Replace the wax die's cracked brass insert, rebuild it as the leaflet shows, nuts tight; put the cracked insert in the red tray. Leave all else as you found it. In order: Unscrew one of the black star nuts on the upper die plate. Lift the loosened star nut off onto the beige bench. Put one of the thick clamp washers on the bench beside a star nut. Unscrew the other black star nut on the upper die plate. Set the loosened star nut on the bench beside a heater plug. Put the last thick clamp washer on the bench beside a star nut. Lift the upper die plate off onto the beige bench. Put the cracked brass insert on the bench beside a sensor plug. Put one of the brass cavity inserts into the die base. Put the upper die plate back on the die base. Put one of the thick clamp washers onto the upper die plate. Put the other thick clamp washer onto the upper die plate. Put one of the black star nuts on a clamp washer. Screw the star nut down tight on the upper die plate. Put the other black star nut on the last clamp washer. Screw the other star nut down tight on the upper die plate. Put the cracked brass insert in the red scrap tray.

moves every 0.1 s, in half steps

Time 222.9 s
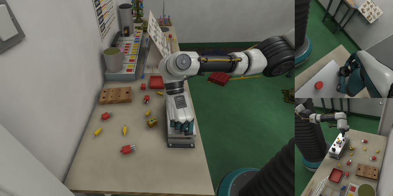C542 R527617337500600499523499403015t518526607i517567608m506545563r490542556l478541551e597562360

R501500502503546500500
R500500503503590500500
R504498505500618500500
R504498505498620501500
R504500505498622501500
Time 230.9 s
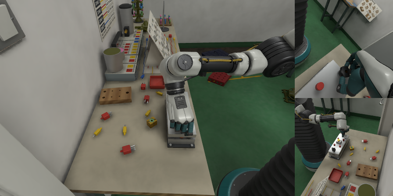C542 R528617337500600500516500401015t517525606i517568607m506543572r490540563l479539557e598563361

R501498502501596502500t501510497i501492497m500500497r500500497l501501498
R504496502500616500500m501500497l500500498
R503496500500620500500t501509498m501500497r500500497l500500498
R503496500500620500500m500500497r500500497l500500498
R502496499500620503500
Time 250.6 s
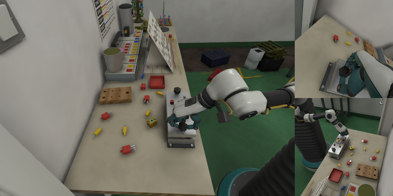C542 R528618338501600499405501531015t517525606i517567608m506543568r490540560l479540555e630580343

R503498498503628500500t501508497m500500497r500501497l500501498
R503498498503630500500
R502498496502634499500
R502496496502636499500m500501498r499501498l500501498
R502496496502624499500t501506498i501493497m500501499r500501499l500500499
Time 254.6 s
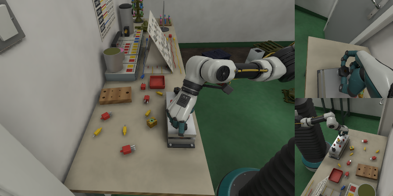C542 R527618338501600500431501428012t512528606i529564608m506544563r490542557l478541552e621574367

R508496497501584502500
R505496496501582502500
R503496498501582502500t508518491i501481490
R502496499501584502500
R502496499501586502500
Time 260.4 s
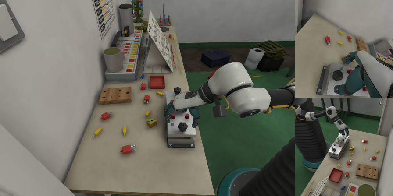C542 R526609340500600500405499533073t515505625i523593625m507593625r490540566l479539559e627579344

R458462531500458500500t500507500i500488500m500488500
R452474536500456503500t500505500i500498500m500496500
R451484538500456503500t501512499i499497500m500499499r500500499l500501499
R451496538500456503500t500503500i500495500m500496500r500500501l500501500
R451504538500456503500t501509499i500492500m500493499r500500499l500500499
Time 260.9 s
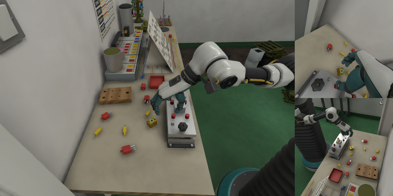C542 R515604349499600500400499496050t515518624i523583625m507584625r490540565l479539559e617574360

R451516538500456503500t500496500i500496500m500496500r500500501l500500501
R454524536498456501500t500497500i500499500m500498500
R461534531498456501500
R467542526498456501500
R475550520500458503500
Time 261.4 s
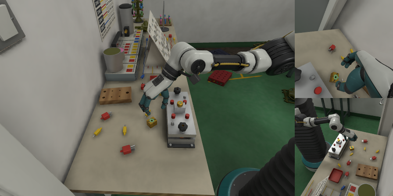C542 R504612357498600499408498460048t515515624i524579625m507579625r490540566l479539560e606566370

R483548514500462503500
R492540506500470503500
R497524502500480503500
R500510500
R503500500500496500500
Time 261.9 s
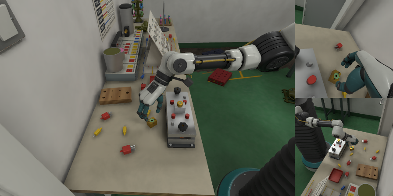C542 R501621359497600498420497441048t515515624i524579625m507578625r490540566l479539560e599561369

hold
hold
hold
R502510499
R502522499
R500538497
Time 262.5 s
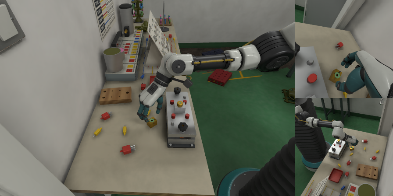C542 R501623359497600498420497440048t515515624i524579625m507578625r490540566l479539560e598561368

R500542497t500506500i500494500m500494500
R503538498t500512500i500488500m500488500
R503524500i500488500m500488500
Rt500510500i500489500m500489500
Rt500504499i500499499m499499499
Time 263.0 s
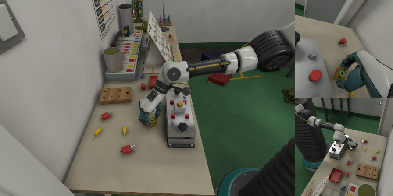C542 R500631359497600498420496440032t515522625i524569626m507569626r490540566l479539560e595559365

R504500499t501515496i499496498m499496497r500500497l500500498
Rt502524492i498491496m499492495l501500497
Rt502525493i498489497m500490496r500500497
Rt502525493i499487497m500488497r500500497l501501497
Rt502524493m500488496r500500497
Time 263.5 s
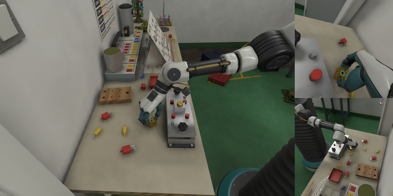C542 R500631359497600498420497440030t515524624i523569625m507569625r490540563l479540557e595559365

R503496498r500500497l500500498
R504492499m499488496r500500497l500500498
R505476506500502500500
R508454519500506500500r500501497l500501498
R513434543501512502500
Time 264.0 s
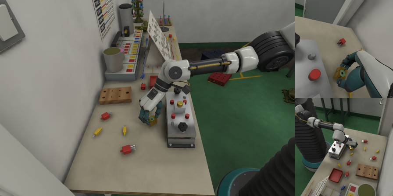C542 R501628361498600498419497442030t515524624i524569625m506569625r490540559l479540553e597560367

R526428571500520500500
R531438598500524500500r499501499l500501498
R533452614500526500500
R537470621500526500500
R538480626500526500500r500501499
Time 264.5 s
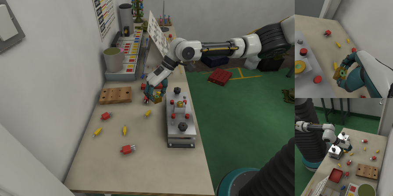C542 R508616384497600499409497458030t515524624i524569625m506569625r490542557l478542551e610560388

R537492621500524500500
R535500615500524500500
R531506598500522500500
R524508573500516500500
R514506540500510500500
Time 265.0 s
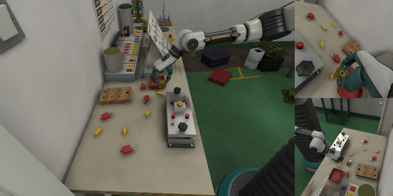C542 R515617410497600499403497476030t515524624i524569625m506569625r490542556l478542551e617552403

hold
hold
hold
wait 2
R503494498
hold
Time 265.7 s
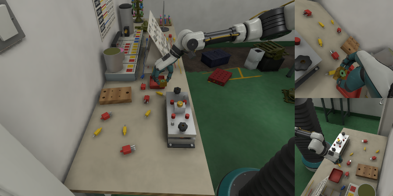C542 R516618412497600499403497478030t515524624i524569625m506569625r490542556l478542551e618552403

hold
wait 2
B500493499
B501483497
B502471496
B503464495
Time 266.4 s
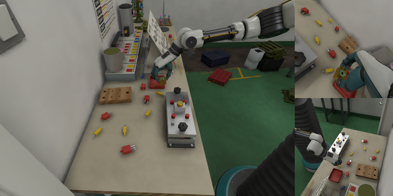C542 R515617418497600500402497478030t515524624i524569625m506569625r490542556l478542551e616552409

B503462495
B503466495
B502474496
B501485498
hold
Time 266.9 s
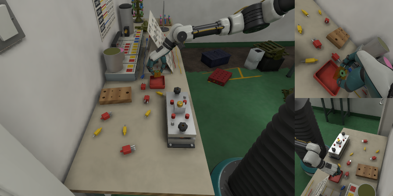C542 R510618436497600499402497480030t515524624i524569625m506569625r490542556l478542551e612552424

hold
hold
hold
R501500504500500500500
hold
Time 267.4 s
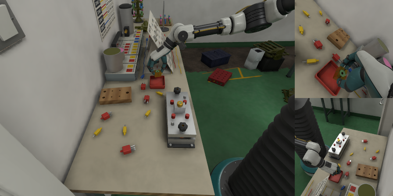C542 R511617434497600499402497480030t515524624i524569625m506569625r490542556l478542551e612552424

hold
hold
hold
hold
R501504494
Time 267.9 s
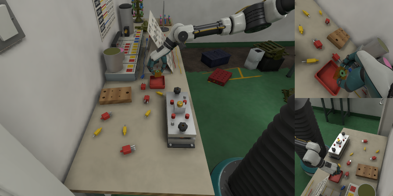C542 R511617434497600499402497479030t515524624i524569625m506569625r490542556l478542551e612552424

R498518491
R499536488
R497544490
R501542492
R501532494
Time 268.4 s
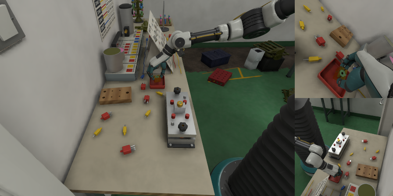C542 R510626433497600499402497479030t515524624i524569625m506569625r490542556l478542551e609556418

R502520496
R502510499t501519495i498490498m500491497
Rt500507499i499497499m500497499
Rt500499500i500501500m500501500
R503496498t500497500i501503500m500503500
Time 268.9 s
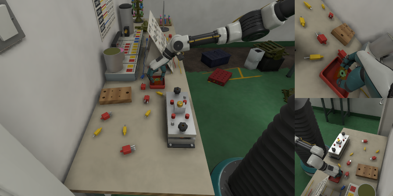C542 R510630433497600499402497479032t515522624i523570625m506570625r490542556l478542551e607557415

Rt500495500i501505500m500505500
Rt500495500i500506500m500506500r500500503l500498504
Rt500497500i500504500m500504500r500499504l500499503
Rr500500505l501498506
Rr500500504
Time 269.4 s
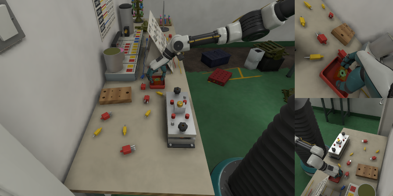C542 R510630433497600499402497480043t515517624i524576625m506575625r490542560l478540554e607557415

Rr500500504l500500503
Rr500500502l500500502
Rr500500502l500500502
Rm500501501
Rr500499501
R503488498r500499501
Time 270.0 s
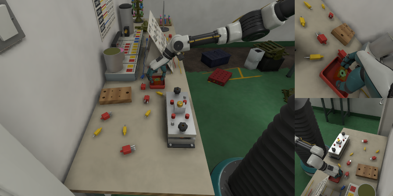C542 R510630433497600499402497480043t515517624i524576625m506575626r490541565l478539559e607557416

R503476498
R502448499r500499501
R502416499
R510394503t500489500i500512500m500512499
R526390507t500477500i500524500m500524499l500500501
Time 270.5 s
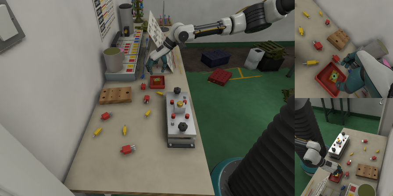C542 R511614433497600500402497480055t515512624i524582626m507582626r490540566l479539559e612552424

R537406509t500472499i499527499m500528500
R539434508
R529464505
R516484500i500502499m500502499
hold
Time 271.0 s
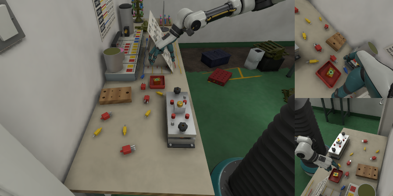C542 R517603435497600500402497480096t515488623i523604625m507606625r490540566l478539560e620535439

hold
hold
R502496499
hold
hold
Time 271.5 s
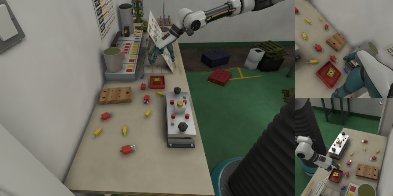C542 R517603435497600499402497480096t515488623i523602625m507606625r490540566l478539560e620535439

hold
hold
hold
hold
hold
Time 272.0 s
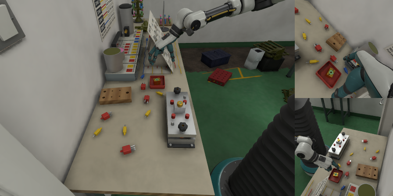C542 R517603435497600499402497480096t515488623i523602625m507606625r490540566l478539560e620535439

done
